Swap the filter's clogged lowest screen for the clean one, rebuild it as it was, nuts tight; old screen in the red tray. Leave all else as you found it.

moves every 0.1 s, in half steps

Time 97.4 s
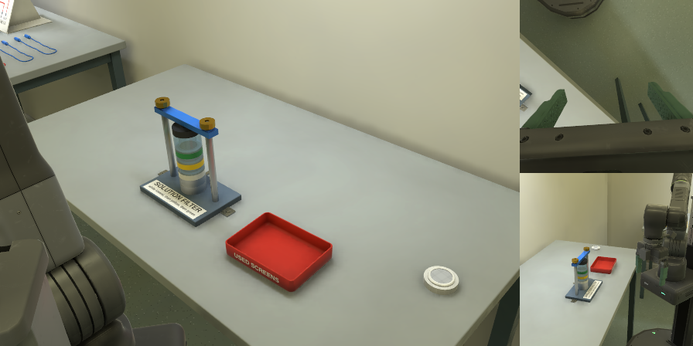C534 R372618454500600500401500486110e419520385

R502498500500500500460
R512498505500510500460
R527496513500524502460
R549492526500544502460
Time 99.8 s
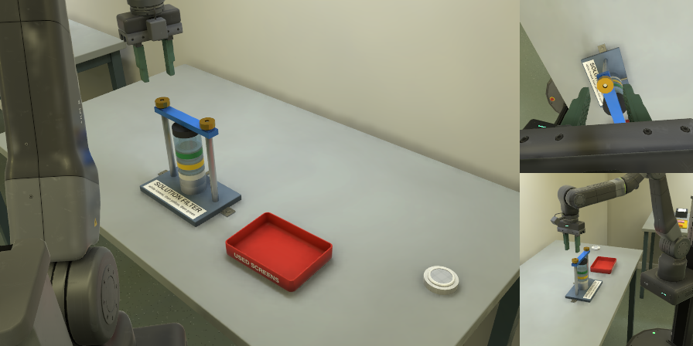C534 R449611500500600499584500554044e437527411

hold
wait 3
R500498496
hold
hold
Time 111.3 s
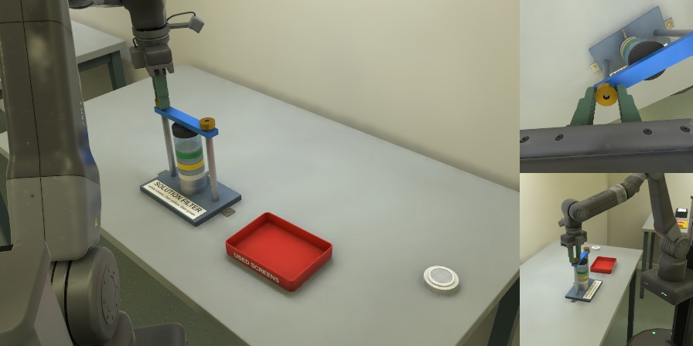C534 R450624497500600500544500410028e437528413

R498498496500390500500
R498498496500418500510
R498498496500460500509
hold
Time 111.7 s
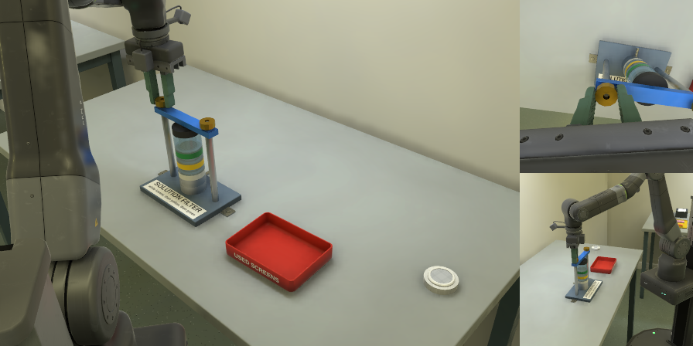C534 R450624497500600500586500450029e437528413

hold
R500500498
hold
R500500498500522500500
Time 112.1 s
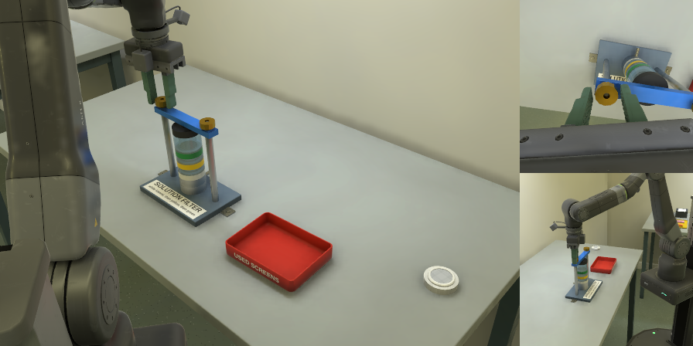C534 R450624497500600500587500450037e437528413

R500498498500564500500
R500498498500596500500
R500498498500612500500
R500498498500618500500
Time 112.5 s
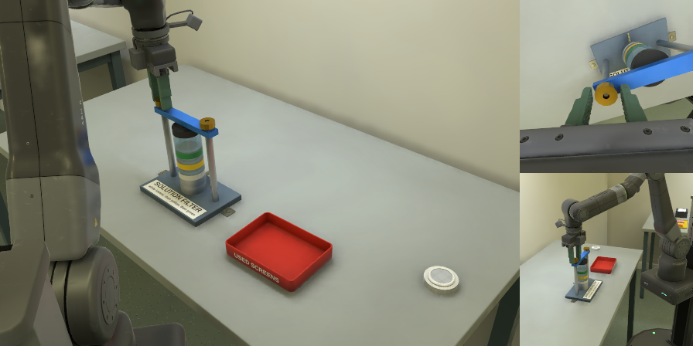C534 R450624497500600500541500409037e437528413

R500498498500620500500
R500498498500622500500
R500500498500622500500
R498500498500620500500
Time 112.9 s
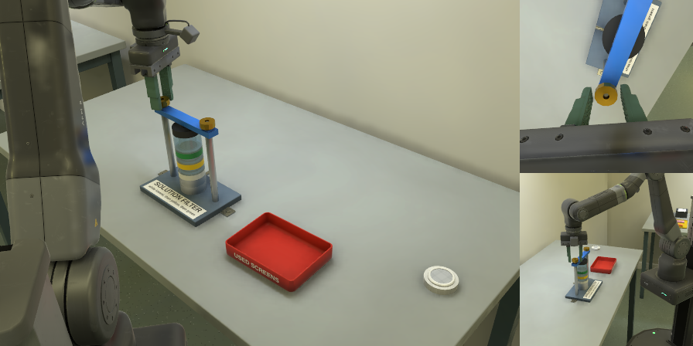C534 R450624497500600500454500411037e437528413

R498498498500620500500
R500498498500620500500
R500498498500620500500
R500498498500620500500
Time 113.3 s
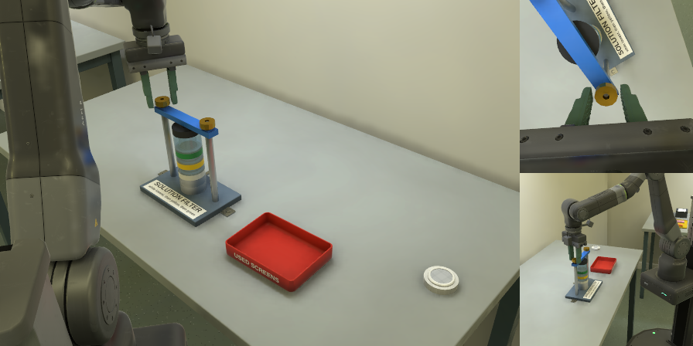C534 R450624497500600500402500479037e437528413

R500498498500622500500
R500498498500622500500
R500500498500620500500
R498500498500620500500
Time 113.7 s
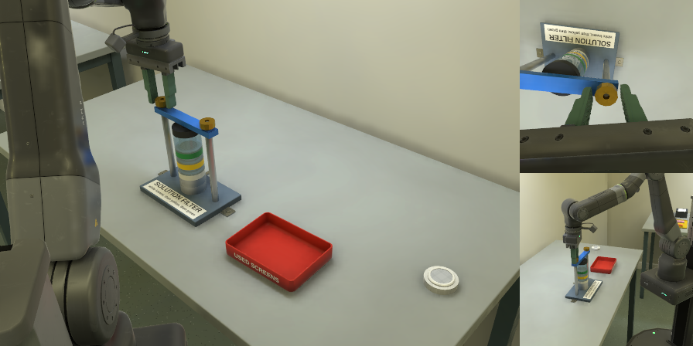C534 R450624497500600500423500564037e437528413

R498498498500620500500
R500498498500620500500
R500498498500620500500
R500500498502622500500
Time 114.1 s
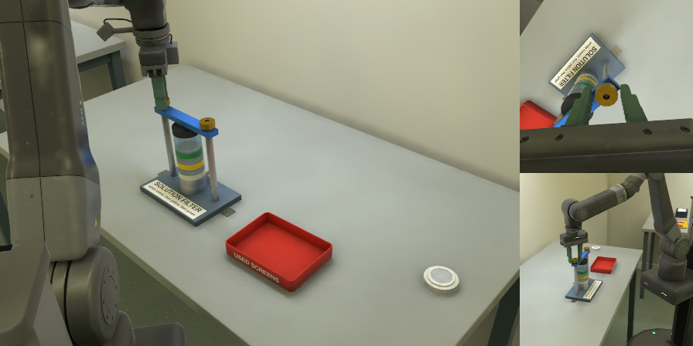C534 R450624497500600500501500600037e437528413

R500498498502622500500
R500498498500616500500
R500498498500608500500
R500500498500582500500
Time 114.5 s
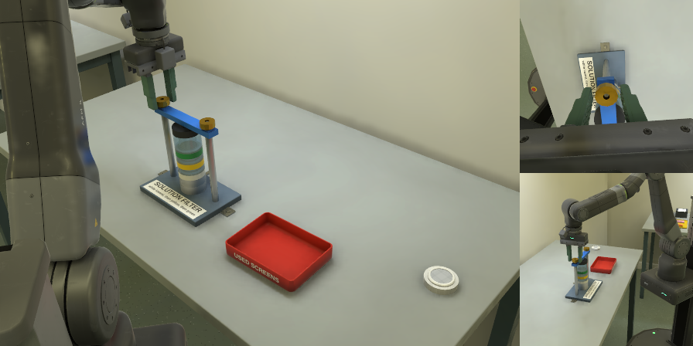C534 R450624497500600500576500564037e437528413

R500498496500540500500
hold
hold
hold
R498498498500500500463
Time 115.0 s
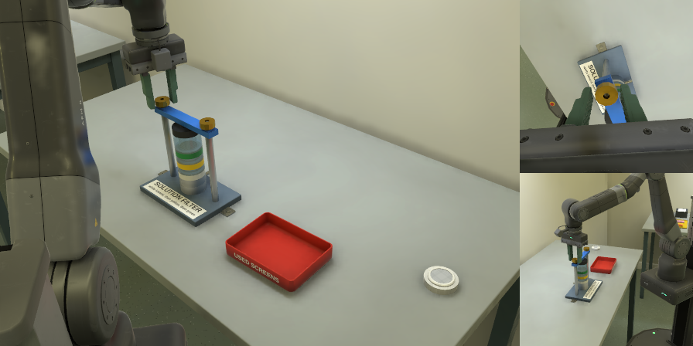C534 R450624496500600500587500550037e437528413

hold
hold
R500500498
hold
hold
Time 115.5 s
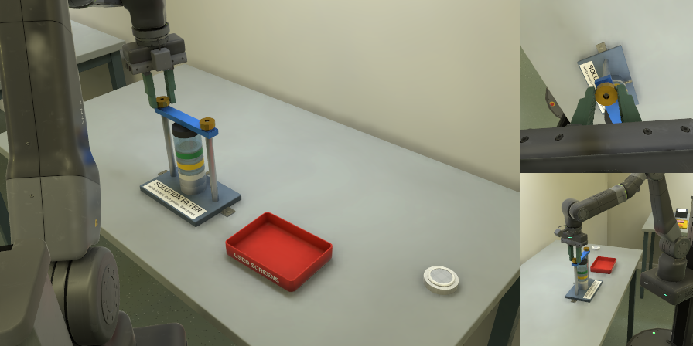C534 R450624497500600500587500550028e437528413

R500500498500478500500
R498500498500436500500
R498500498500404500500
R498500498500388500500
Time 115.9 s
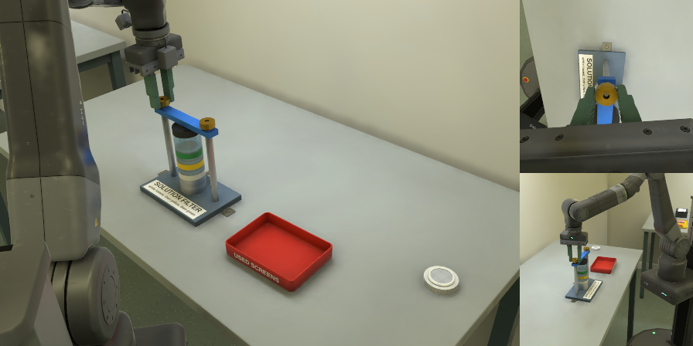C534 R450624497500600500551500586028e437528413

R498500498500382500500
R498500498500380500500
R498500498500378500500
R498500498500378500500
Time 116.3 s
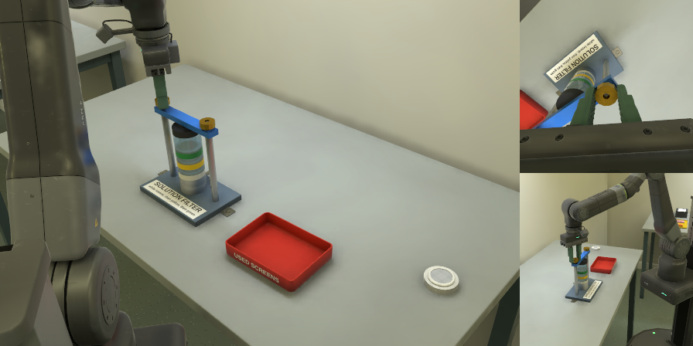C534 R450624497500600500465500594028e437528413

R498500498500380500500
R498500498500380500500
R498500498500378500500
R498500496500378500500
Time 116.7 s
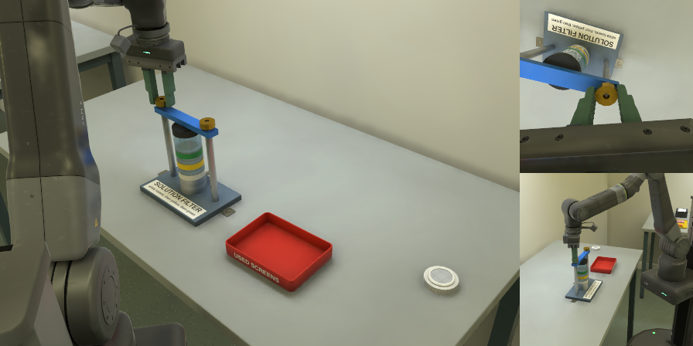C534 R450624497500600500405500531028e437528413

R498500496500380500500
R498500496500380500500
R498500496500380500500
R498500496500380500500
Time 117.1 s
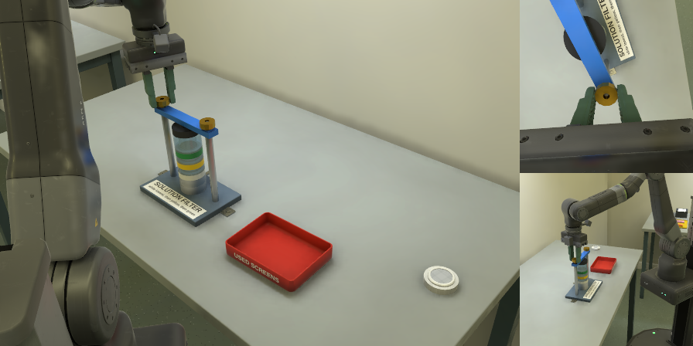C534 R450624497500600500416500446028e437528413

R498500496500378500500
R498500496500378500500
R498500498500380500500
R498500498500380500500
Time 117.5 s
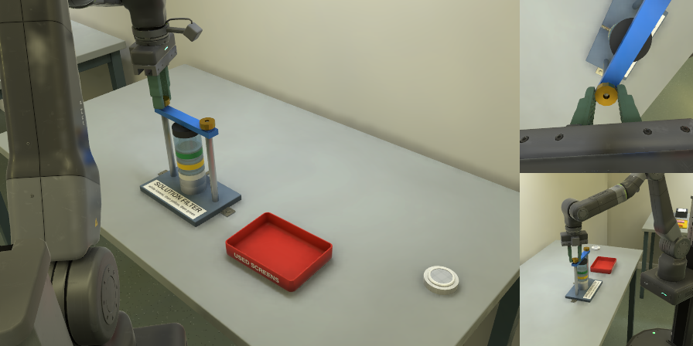C534 R450624497500600500490500401028e437528413

R500498498500378500500
R500498498500378500500
R500498498500384500500
R498498498500390500500
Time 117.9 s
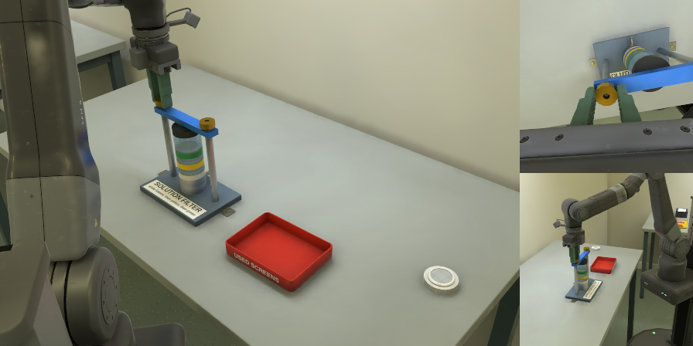C534 R450624497500600500570500428028e437528413

R498498498500418500510
R498500498500460500509
hold
hold
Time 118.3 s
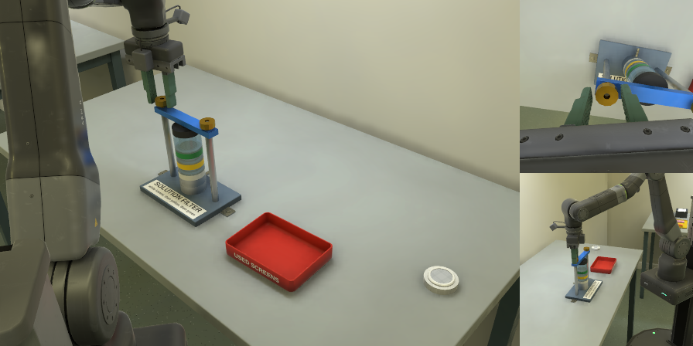C534 R450624497500600500587500450038e437528413

hold
hold
R500498496500524500500
R500498496500564500500
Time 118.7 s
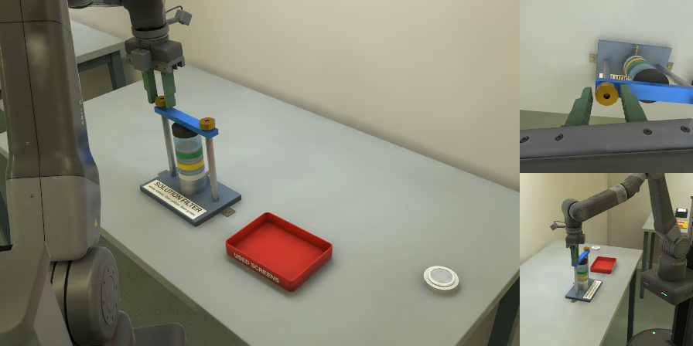C534 R450624496500600500579500439037e437528413

R500498498500596500500
R500498498500612500500
R500498498500618500500
R500498498500620500500
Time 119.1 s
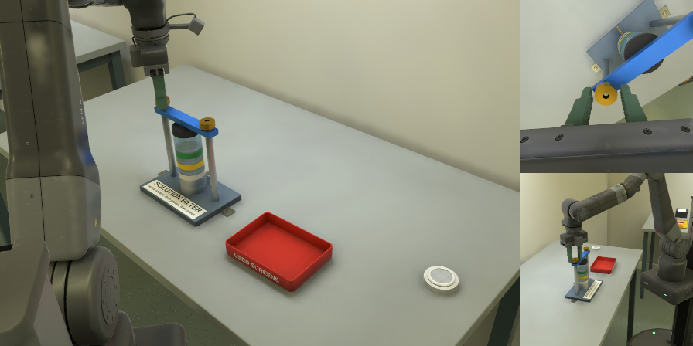C534 R450624496500600500509500400037e437528413

R500498498500620500500
R500500498500620500500
R500500498500622500500
R500498498500622500500
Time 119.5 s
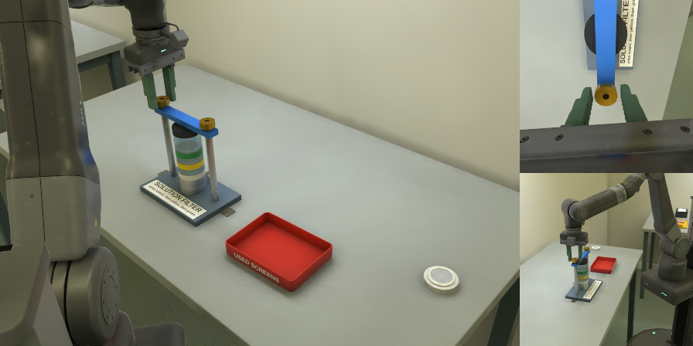C534 R450624497500600500428500431037e437528413

R500498498500620500500
R500498498500620500500
R500498498500620500500
R498498498500620500500
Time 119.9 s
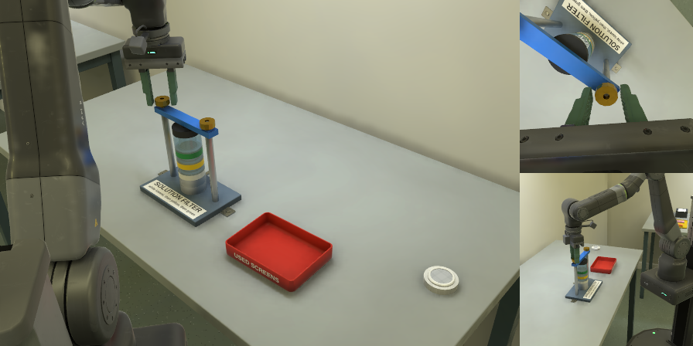C534 R450624497500600500401500513037e437528413

R498500498500620500500
R500500498500620500500
R500498498500622500500
R500498498500622500500
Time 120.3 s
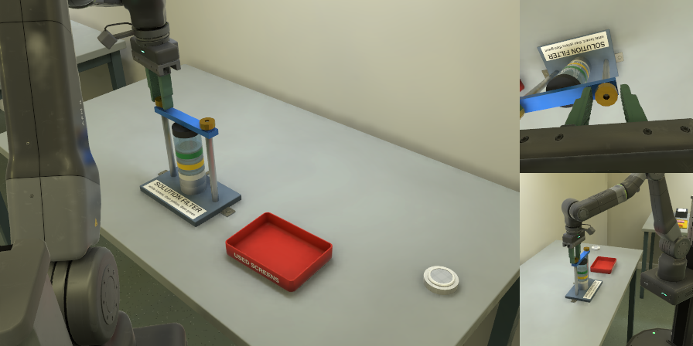C534 R450624497500600500448500586037e437528413

R500498498500620500500
R500498498500620500500
R500498498502620500500
R500500498502620500500
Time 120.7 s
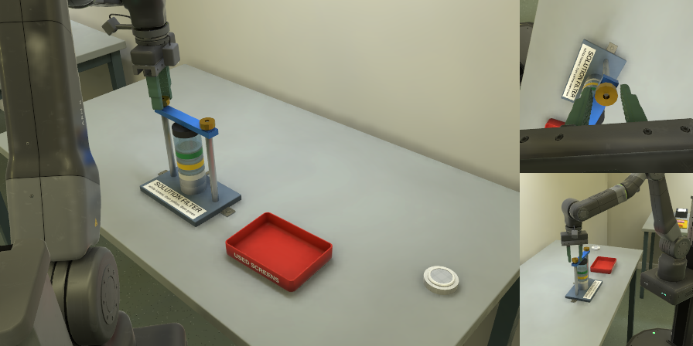C534 R450624497500600500534499594037e437528413

R498500498500616500500
R498498498500610500500
R500498498500582500500
R500498496500540500500
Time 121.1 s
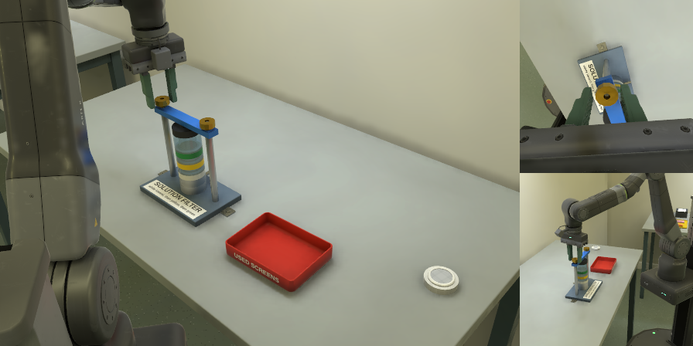C534 R450624497500600500586500551037e437528413

hold
hold
hold
R500498498502500500463
hold
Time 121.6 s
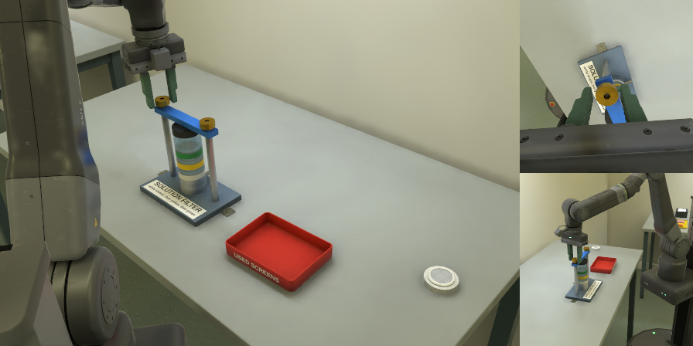C534 R450624497500600501587499550037e437528413

R500498498500500500500
hold
hold
hold
R498500498500476500500
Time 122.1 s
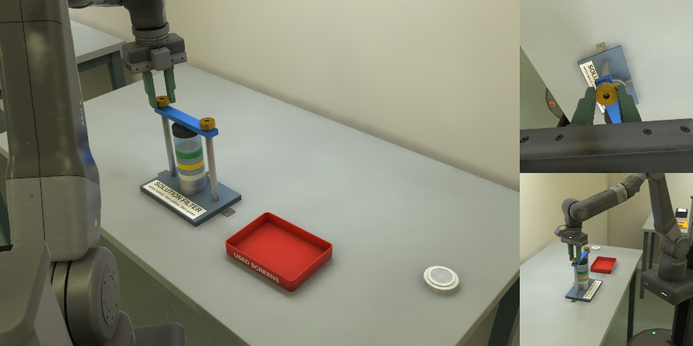C534 R450624497500600500587500550028e437528413

R498500498500436500500
R498500498500404500500
R498500498500388500500
R498500498500382500500
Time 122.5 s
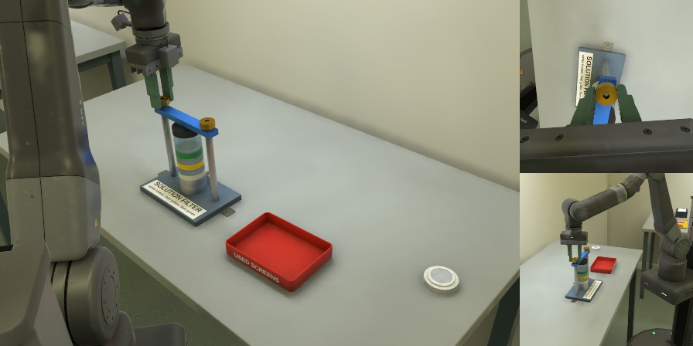C534 R450624497500600501541499591028e437528413

R498500498500380500500
R498498498500378500500
R498498498500378500500
R498498498500378500500
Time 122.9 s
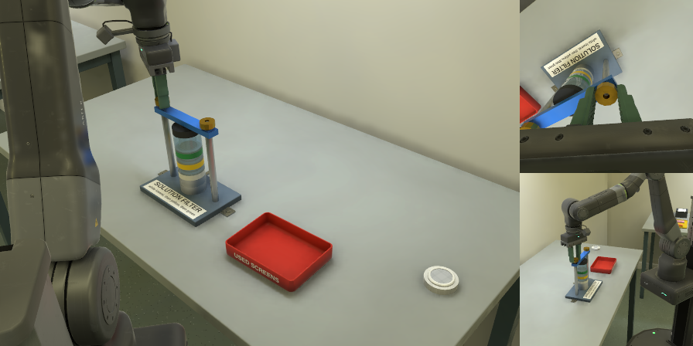C534 R450624497500600500455500589028e437528413

R498498496500380500500
R498498496500380500500
R498498496500378500500
R498498496500378500500
